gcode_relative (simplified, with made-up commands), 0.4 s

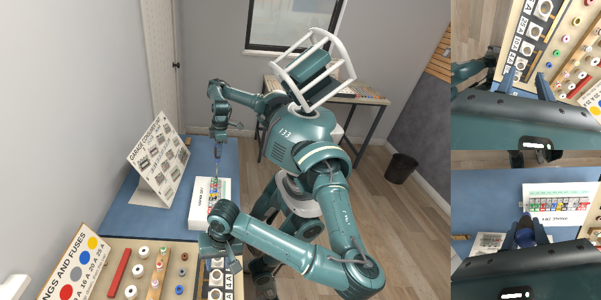R 322 -116 230, 0 0 -100, -2 100 0, 29. L 392 378 196, 2 0 -100, 100 -1 2, 42. Base. Camera 473 729 847, -17 -80 -58, -98 17 6

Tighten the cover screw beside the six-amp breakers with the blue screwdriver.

T1 G91 G1 X1.3 Y3.7 Z-0.1 A0.0 B0.2 C-49.0 S0.2
